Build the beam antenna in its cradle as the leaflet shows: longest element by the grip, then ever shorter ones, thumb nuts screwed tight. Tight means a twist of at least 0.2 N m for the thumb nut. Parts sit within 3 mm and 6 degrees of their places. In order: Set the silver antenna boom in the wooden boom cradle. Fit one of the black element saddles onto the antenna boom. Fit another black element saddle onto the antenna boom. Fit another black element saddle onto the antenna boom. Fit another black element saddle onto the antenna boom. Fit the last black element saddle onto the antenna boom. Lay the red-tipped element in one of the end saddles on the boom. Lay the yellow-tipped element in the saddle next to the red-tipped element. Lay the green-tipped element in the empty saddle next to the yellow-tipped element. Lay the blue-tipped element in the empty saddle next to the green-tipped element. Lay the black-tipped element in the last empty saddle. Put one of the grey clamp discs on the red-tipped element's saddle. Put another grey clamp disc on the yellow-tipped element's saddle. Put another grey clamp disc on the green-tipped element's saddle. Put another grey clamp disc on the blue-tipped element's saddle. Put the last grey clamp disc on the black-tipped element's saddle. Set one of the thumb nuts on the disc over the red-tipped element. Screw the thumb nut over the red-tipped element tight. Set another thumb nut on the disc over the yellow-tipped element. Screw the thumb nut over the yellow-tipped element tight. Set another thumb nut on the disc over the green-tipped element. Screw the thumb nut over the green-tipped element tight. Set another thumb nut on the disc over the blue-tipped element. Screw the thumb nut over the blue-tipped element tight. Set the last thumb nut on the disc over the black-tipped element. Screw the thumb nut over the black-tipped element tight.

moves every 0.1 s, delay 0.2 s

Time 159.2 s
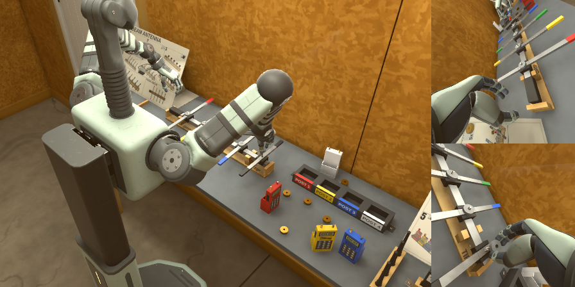C540 R540730515500600499539501592020t513522605i520554606m505555605r492534554e534624450 L449724609500600500402500522035t513484604i520437605m506436606r492466556e401634567

hold
R501500499
hold
hold
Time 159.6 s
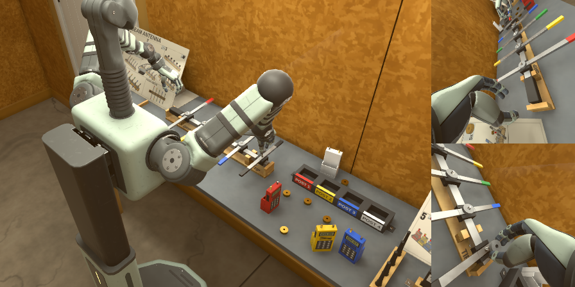C540 R540730515500600499539501592020t513522605i520554606m505555605r492534554e534624450 L449724609500600500402500522035t513484604i520437605m506436606r492466556e401634567

hold
R498501499500499499500
R498503499501499498500
R498506499501500498500
R499508498
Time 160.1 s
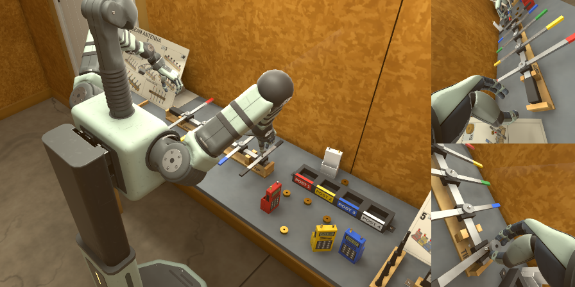C540 R540731515502600500539500592020t513522605i520554606m505555605r492534554e534625450 L449724609500600500402500522035t513484604i520437605m506436606r492466556e401634567

R500507499
R501506499
R500506498
R500507498
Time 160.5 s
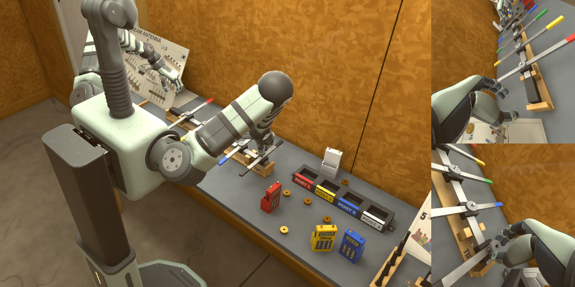C540 R540734515502600500539499592020t513522605i520554606m505555605r492534554e535627452 L449724609500600500402500522035t513484604i520437605m506436606r492466556e401634567

R500507499
R500506499
R500504499
hold
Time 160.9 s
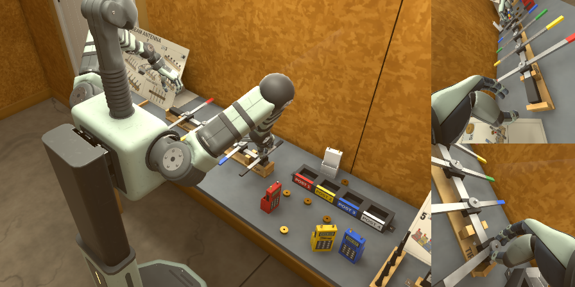C540 R540737515502600500539499592020t513522605i520554606m505555605r492534554e536629454 L449724609500600500402500522035t513484604i520437605m506436606r492466556e401634567

hold
Rt500501500i500498500
R500499498i500499500
Rt500499500i500501500
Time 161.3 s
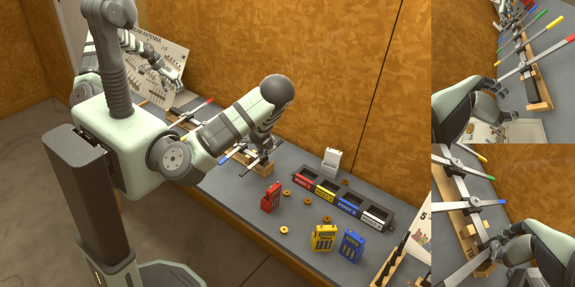C540 R540737515502600500539499592020t513521605i520554606m505555605r492534554e536630454 L449724609500600500402500522035t513484604i520437605m506436606r492466556e401634567

Rm500501500
Rt500499500i500501500m500502500
R500498499t500498500i500501500m500502500
R501489498t500496500i500503500m500504500
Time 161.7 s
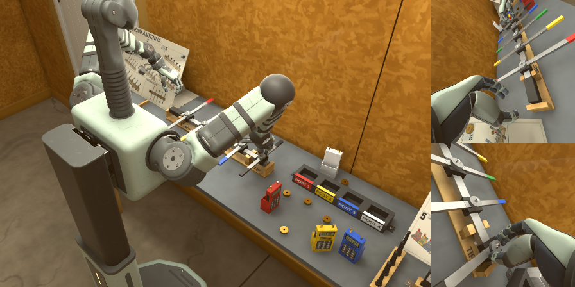C540 R540737515502600500539499592023t513520605i520555606m505556605r492534554e536629453 L449724609500600500402500522035t513484604i520437605m506436606r492466556e401634567

R504482496500501500500t500494500i500508499m500506500
R515487487500504500500t500496500r500500501
R528497477500507500500t500499499
R536504471500508501500t500501500
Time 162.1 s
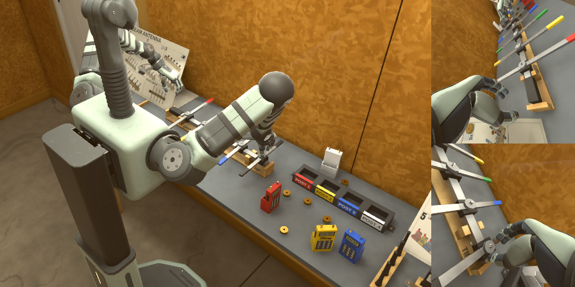C540 R543732513502600500541499591033t512515605i520561605m505561605r492534555e535626449 L448724609500600500402500522035t513484604i520437605m506436606r492466556e401634567

R540506469500509501500t501500500m500501500
R540506469500510500500t500499500
R539506468500510500500e510511474
R536506465500509500500
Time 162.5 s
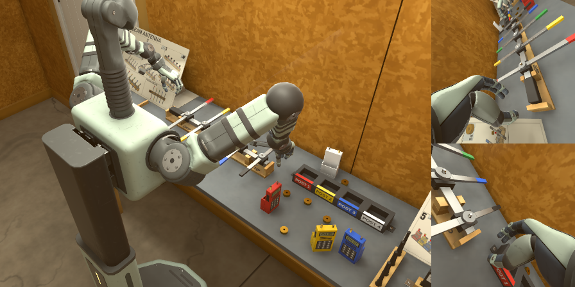C540 R560734500501600499554500584035t513516604i520563605m505563605r492534555e540628438 L449724609500600500402500522035t513484604i520437605m506436606r492466556e401634567

R532506462500509500500
R528506459501509500500
R524506456501509500500t500501500
R522506455500509500500
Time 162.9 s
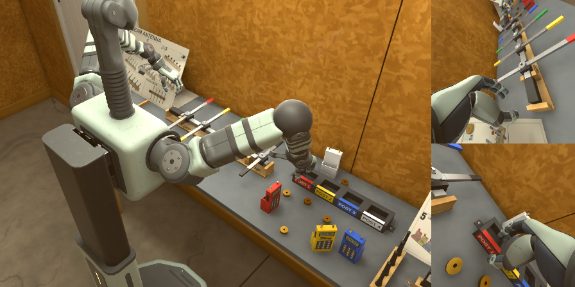C540 R574737484501600500565500576036t513515604i520563605m505563605r492534555e543633425 L449724609500600500402500522035t513484604i520437605m506436606r492466556e401634567

R521506454500509500500
R520506455500509500500
R518505457500508500500
R515504465500506500500
